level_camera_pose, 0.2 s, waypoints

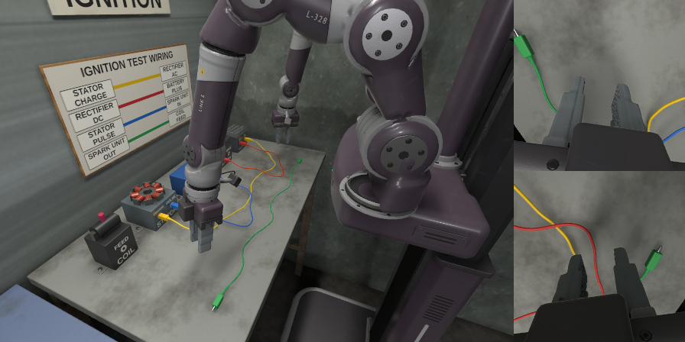R 107 445 960, -3 99 16, 99 1 16, 30. L -123 445 417, -12 99 -9, -58 0 81, 30. Base. Camera 535, 1 53 85, 100 -1 0
R527611490497599516599501516030 L469611354488599491442500581030 B500500500

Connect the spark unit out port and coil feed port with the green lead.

R539612480506597523597500474036 L480611342489597480414500551036
